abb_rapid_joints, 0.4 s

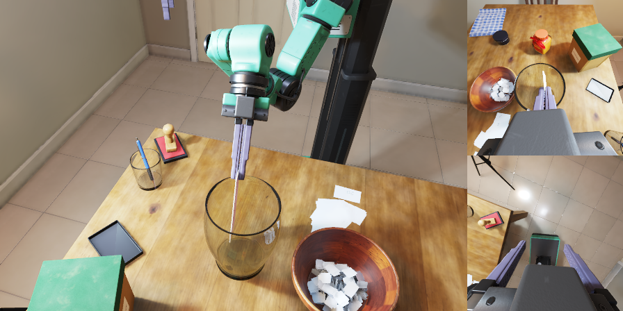R joints 109 7 -90 73 108 -97 68, 494 31 1056, 0 0 -100, 0 -100 0, 80. L joints 26 23 43 105 -22 -103 23, 298 639 996, 11 63 -77, 99 -14 3, 1. Torso joints 735. Camera 314 1075 1455, -1 -72 -69, -100 1 1
T_ROB_R: MoveAbsJ [109.4,6.7,-90.1,73.3,107.9,-97.4,67.8], vmax, fine, tool0;
T_ROB_R: g_MoveTo 80.0;
T_ROB_L: MoveAbsJ [25.6,22.8,42.8,105.4,-22.5,-102.6,22.6], vmax, fine, tool0;
T_ROB_L: g_MoveTo 0.9;
Set_torso [735.1];

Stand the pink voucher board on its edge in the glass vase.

T_ROB_L: MoveAbsJ [31.5,28.7,46.9,84.9,-15.5,-103.5,21.9], vmax, fine, tool0;
T_ROB_L: g_MoveTo 0.0;
